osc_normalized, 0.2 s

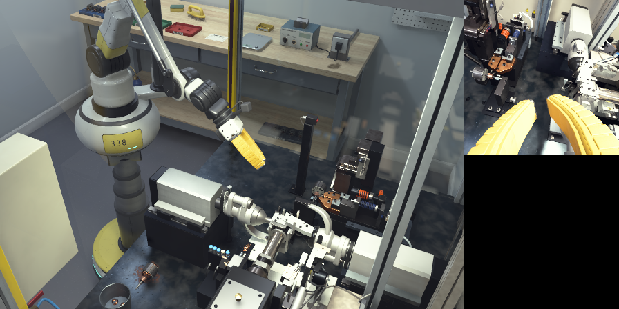R 628 367 344, 50 51 -70, 85 -43 30, 17. Camera 1570 -62 1145, -76 27 -60, 32 95 2

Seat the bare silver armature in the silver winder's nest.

[-0.060, 0.278, -0.128, -0.159, -0.236, 0.263, 0.70]
